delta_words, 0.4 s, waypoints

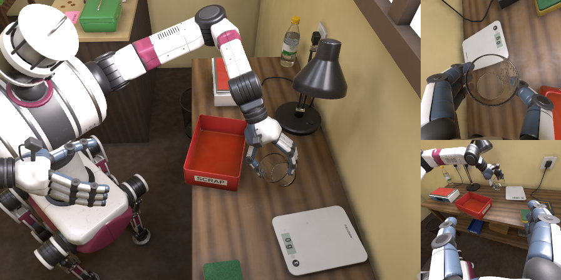R -249 574 423, 87 36 34, 36 1 -93, 126, tips 0 -75 145, 23 74 147, 0 74 147, -23 74 147. L 178 718 528, 39 78 -49, -86 49 11, 69, tips 0 45 145, 23 -38 146, 0 -42 147, -23 -40 147. Camera 881, 0 75 66, 100 0 0

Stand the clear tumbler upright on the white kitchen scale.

R right 0 tipaway 0 L right 43 down 9 near 41 tipnear 11 ccw 23 tipleft 10 close 14t500470494i500516497m500517498r500517498
